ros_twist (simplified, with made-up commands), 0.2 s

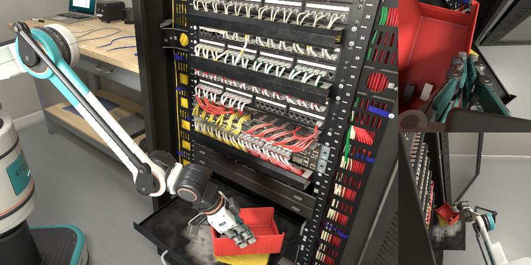R 862 -319 109, 57 0 -82, 0 -100 0, 2. Camera 690 -920 810, 6 86 -51, 100 -8 0

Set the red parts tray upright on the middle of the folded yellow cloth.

twist: {linear: {x: 0.002, y: -0.004, z: -0.067}, angular: {x: 0.00, y: -0.02, z: -0.03}}
gripper: {position: 0.000}
